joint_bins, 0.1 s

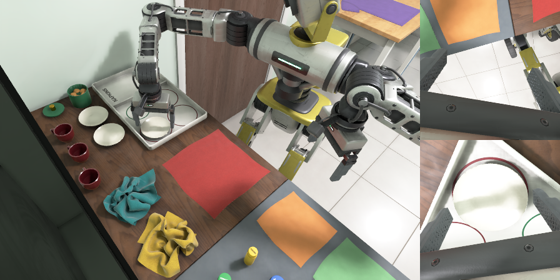R joints 83 70 -89 114 85 -85 8, 389 -306 42, 0 0 -100, 59 -80 0, 110. L joints 102 60 -71 129 114 -109 34, 303 218 222, 0 0 -100, -63 -78 0, 110. Torso joints 317. Base. Camera 813 236 750, -53 -38 -76, -63 78 5

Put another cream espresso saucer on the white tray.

131 128 130 127 131 124 126 255 128 128 128 128 128 128 128 255 128 128 128 128
